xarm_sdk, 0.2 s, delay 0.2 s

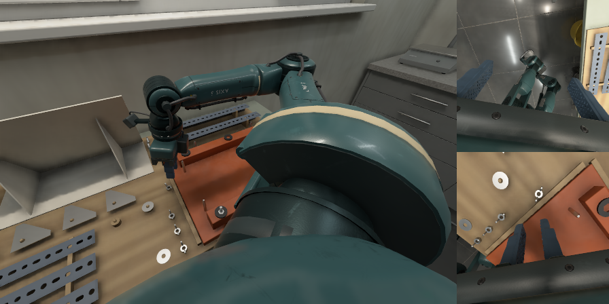R 360 -269 122, 10 8 -99, 50 -86 -2, 23. L 278 366 289, 1 0 -100, 62 -78 1, 110. Base. Head -60 43. Camera 71 -72 481, 37 -63 -68, -87 -50 0
right.set_servo_cartesian([360.4, -269.3, 121.7, -179.1, -7.1, 30.2])
right.set_gripper_position(178)
left.set_servo_cartesian([278.3, 366.0, 289.2, 179.6, -0.3, 38.5])
left.set_gripper_position(850)
base.move(0.0, 0.0, 0.0)
head.move(-60.0, 43.0)

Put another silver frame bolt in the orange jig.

right.set_servo_cartesian([427.7, -345.6, 109.1, -179.9, -14.0, 31.3])
left.set_servo_cartesian([278.2, 365.8, 289.2, 179.7, -0.3, 38.5])
base.move(-0.2, -0.2, 0.0)
head.move(-59.8, 43.0)
